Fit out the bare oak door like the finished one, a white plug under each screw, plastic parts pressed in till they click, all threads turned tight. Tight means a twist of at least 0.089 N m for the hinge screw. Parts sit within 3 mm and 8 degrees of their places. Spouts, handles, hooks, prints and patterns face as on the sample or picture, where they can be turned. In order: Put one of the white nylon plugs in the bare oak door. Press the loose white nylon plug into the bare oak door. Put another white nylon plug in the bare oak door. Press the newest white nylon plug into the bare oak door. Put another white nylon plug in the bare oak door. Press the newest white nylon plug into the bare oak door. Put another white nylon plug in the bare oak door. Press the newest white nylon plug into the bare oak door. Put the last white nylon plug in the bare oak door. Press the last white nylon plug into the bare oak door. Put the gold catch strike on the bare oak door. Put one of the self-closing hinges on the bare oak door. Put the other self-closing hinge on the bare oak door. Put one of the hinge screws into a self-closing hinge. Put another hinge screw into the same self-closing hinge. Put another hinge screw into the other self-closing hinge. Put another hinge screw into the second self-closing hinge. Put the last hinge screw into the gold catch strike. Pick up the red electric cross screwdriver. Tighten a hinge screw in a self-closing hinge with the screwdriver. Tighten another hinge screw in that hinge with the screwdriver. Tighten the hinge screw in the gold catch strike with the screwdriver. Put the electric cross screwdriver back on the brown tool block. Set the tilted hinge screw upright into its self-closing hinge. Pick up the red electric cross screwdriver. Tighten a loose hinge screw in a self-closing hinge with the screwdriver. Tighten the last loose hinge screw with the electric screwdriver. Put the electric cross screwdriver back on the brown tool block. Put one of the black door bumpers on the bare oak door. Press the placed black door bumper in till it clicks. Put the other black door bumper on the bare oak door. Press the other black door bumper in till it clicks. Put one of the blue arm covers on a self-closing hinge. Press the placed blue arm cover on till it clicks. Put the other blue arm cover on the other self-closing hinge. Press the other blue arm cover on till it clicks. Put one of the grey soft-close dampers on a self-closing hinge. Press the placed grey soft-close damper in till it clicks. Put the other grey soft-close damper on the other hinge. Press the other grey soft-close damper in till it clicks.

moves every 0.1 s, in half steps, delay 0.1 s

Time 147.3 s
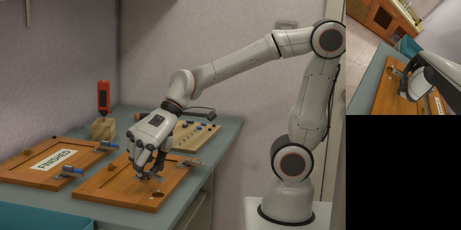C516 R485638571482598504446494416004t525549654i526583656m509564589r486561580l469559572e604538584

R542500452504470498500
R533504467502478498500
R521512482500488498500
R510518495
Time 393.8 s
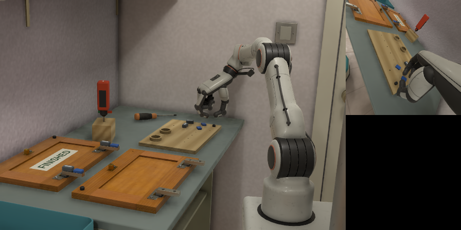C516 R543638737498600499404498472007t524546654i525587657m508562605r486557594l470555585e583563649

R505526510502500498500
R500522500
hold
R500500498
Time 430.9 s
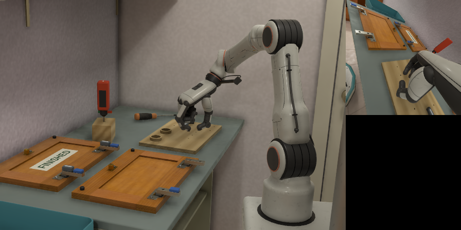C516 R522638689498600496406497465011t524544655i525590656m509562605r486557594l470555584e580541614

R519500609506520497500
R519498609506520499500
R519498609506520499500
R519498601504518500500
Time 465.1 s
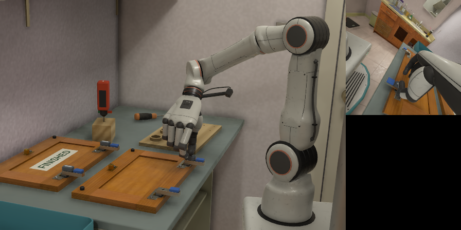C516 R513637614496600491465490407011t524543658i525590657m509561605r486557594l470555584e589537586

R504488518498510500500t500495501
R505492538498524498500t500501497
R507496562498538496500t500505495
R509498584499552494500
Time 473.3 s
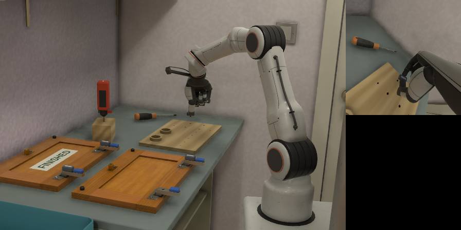C516 R523637743500600498511502599004t524548654i526582657m509564589r486561580l469559572e570546622

R490492427500504500500
R488498411
R487500397498504500500
R487498389498504500500
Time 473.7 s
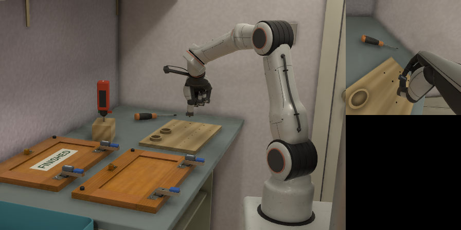C516 R521635729499600499513501599004t524548654i526582657m509564589r486561580l469559572e573541611

R486498387498504498500
R486500387498504498500
R486500387498504500500
R487500389496504500500
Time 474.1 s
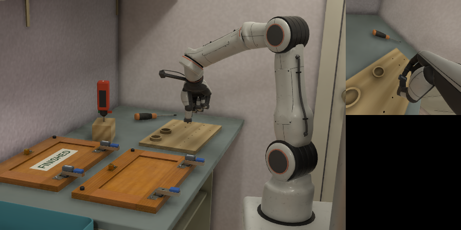C516 R519635705500600500517500599004t524548654i526582657m509564589r486561580l469559572e580537596

R486500387496504498500
R484500387496504498500
R485500389496504500500
R485500389496504500500
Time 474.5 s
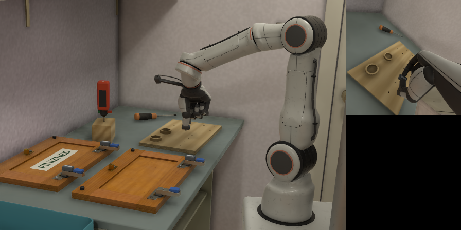C516 R516635684500600500519500598004t524548654i526582657m509564589r486561580l469559572e589537586

R487500389496504498500
R486500387494504499500
R484502387494504501500
R484502387496504500500
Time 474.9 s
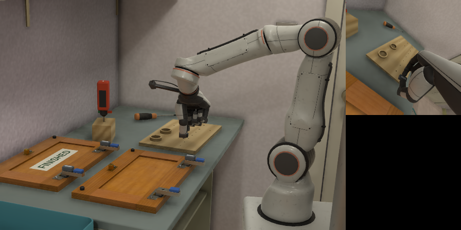C516 R513635657499600500523500597004t524548654i526582657m509564589r486561580l469559572e598537582

R484500387496504498500
R485502389494504499500
R484500387494504499500
R485500389494504499500
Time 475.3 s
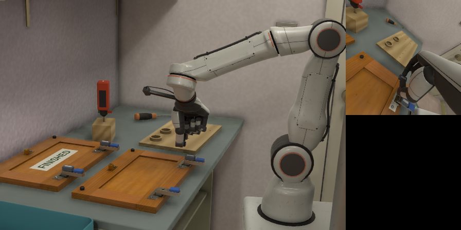C516 R510635633499600501526500596004t524548654i526582657m509564589r486561580l469559572e603538584

R485500389494504501500
R485502389494504499500
R484502385496504498500
R484502387496504498500
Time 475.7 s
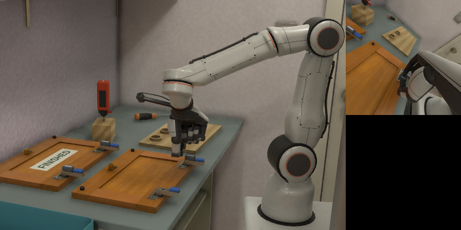C516 R507635609499600500530500595004t524548654i526582657m509564589r486561580l469559572e599537588

R484500387494504501500
R484500387494504501500
R485500389494504499500
R487500395496504498500
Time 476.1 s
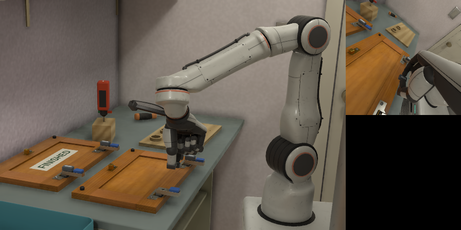C516 R505635588499600500533500595004t524548654i526582657m509564589r486561580l469559572e589537587

R488500405496504498500
R489500421
R491500441494502501500
R495502462
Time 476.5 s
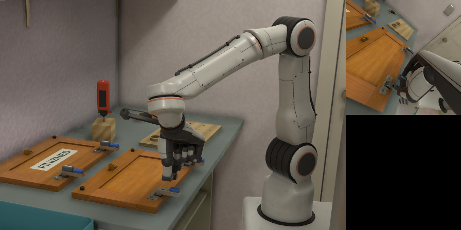C516 R502635565500600500535500594004t524548654i526582657m509564589r486561580l469559572e578537581

R496506480
R499506492498500500500
hold
R500498502498500500500
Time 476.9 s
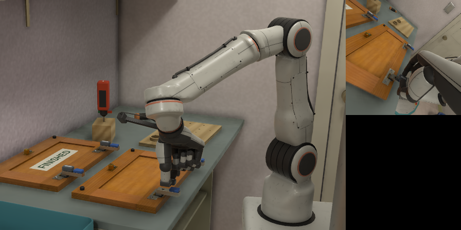C516 R501636559500600499536501593004t524548654i526582657m509564589r486561580l469559572e576538579

R500498502
hold
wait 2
R502500504
hold
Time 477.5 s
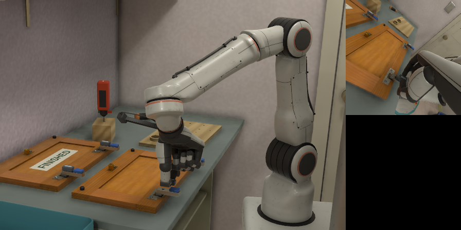C516 R501636559500600498536502593004t524548654i526582657m509564589r486561580l469559572e576538579

R500500504
hold
hold
hold
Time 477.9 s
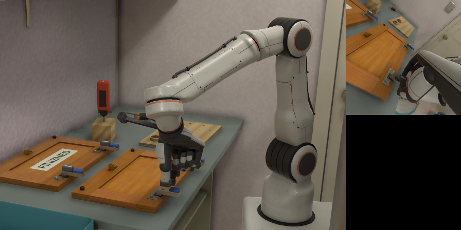C516 R501637559500600498536502593004t524548654i526582657m509564589r486561580l469559572e576538579

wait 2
R492502505
R483506509
R479508510
R481506510
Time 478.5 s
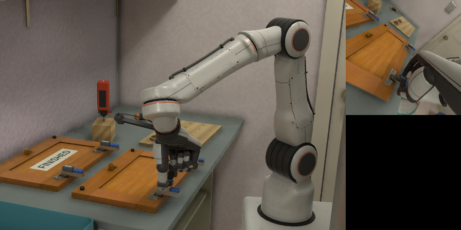C516 R499638560500600498536502593004t524548654i526582657m509564589r486561580l469559572e575538579

R489504507
R496502504
hold
R502500500
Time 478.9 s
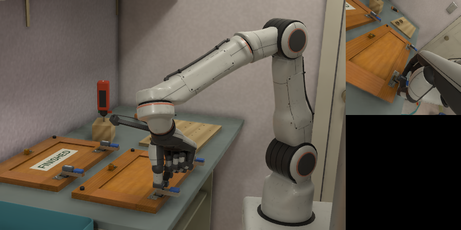C516 R496639561500600498536502593004t524548654i526582657m509564589r486561580l469559572e573538578

hold
hold
R500500502
R500502502
R500504502t502505498i501494497
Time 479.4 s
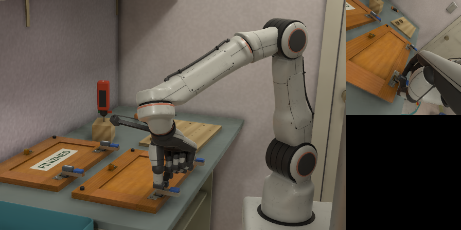C516 R496639561500600498536502593004t524548654i526582657m509564589r486561580l469559572e573538578

R502504502
R502502502
hold
R500500502
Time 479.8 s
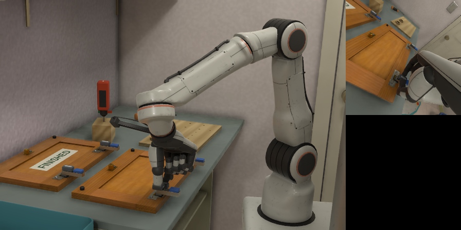C516 R496640561500600498536502593004t525548654i526582657m509564589r486561580l469559572e572538578

hold
hold
R500502502
R500504502
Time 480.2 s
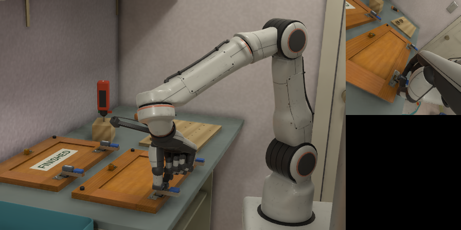C516 R496640561500600498536502593004t525548654i526582657m509564589r486561580l469559572e572538578

hold
hold
R500500502
hold
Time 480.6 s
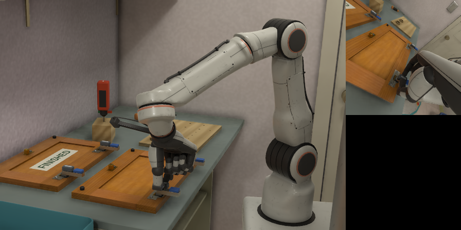C516 R496640561500600498536502593004t525548654i526582656m509564589r486561580l469559572e572538578

hold
hold
Rt500504499
Rt500502499i500498499
Rt500499500i500501500
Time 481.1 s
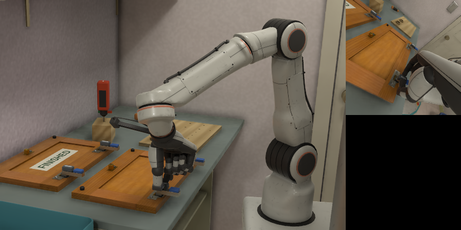C516 R496640561500600498536502593004t525547654i526582657m509564589r486561580l469559572e572538578

hold
Rt500498500i500502500
Rt501498500i500502500
Rt500495500i499505500m500500501r500500501l500500501
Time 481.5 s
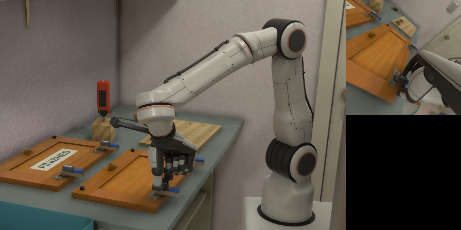C516 R496640561500600498536502593007t525546654i525584657m509564589r486561580l469559572e572538578

Rt500497500i499505500m500499507r500500504l499499502
Rt499499500m500497510r500499506l500497507
Rm500498511r501497510l500498505
Rm500500508r500497507l502498507
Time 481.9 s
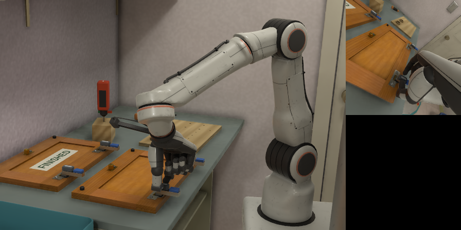C516 R496640561500600498536502593012t525542654i525589657m509562596r486560584l468558575e572538578

Rm500500503r500500503l502499505
Rm500500503r499500503l502498504
Rl500500503
Rm500501502l500500502
